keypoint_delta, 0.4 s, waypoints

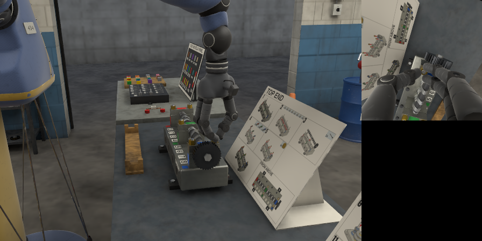R 96 331 875, 1 100 0, -90 1 -44, 1, tips 0 -12 175, 15 12 177, -15 12 177. Base. Camera 513, -1 31 95, 100 2 0

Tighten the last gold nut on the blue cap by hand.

R500501496496499486502499516t500502499i500499500m500498499 B500500500
